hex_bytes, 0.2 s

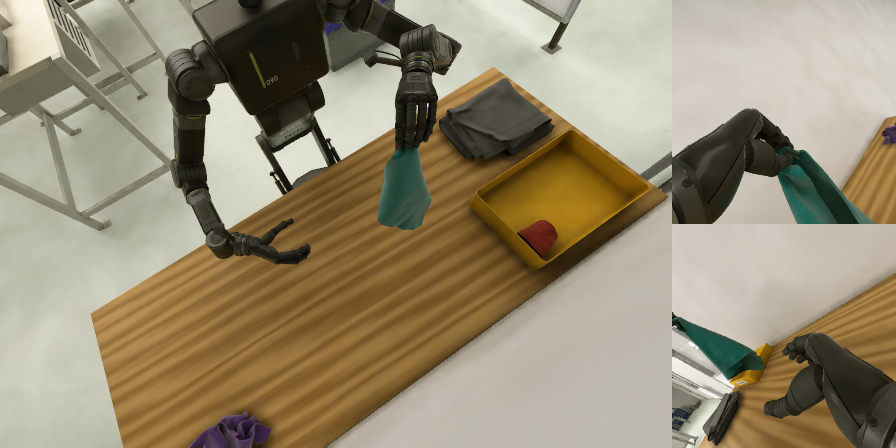R -219 801 330, 85 9 53, 53 0 -85, 80, tips 15 -1 125, 21 94 125, 4 94 125, -12 95 122, -28 96 107. L 63 530 408, -13 64 -75, 10 76 64, 0, tips 13 -37 125, 21 -53 126, 3 -52 125, -13 -47 122, -28 -49 110. Base. Camera 1786, -12 91 40, 99 14 0

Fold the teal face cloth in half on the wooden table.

8008008008008008002BD8008008008008008008008008008008008008008008007A67CF820810700741FFF800800800800800800800800800800800800800800800800800800
